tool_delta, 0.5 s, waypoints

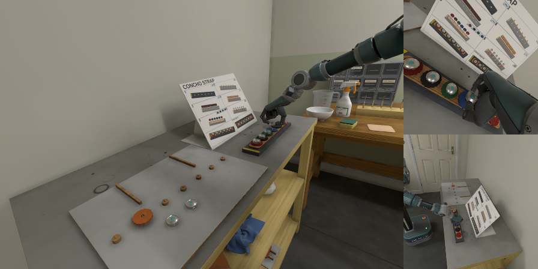R 294 302 793, -1 100 0, -75 0 66, 14, tips 17 27 107, 18 66 108, 6 45 62, -10 42 56, -22 42 51. Base. Camera 352, -3 37 93, 100 9 0

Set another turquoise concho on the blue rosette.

R497500517500499500486t501504497i501493497m500500500r500500500l500500500 B500500500
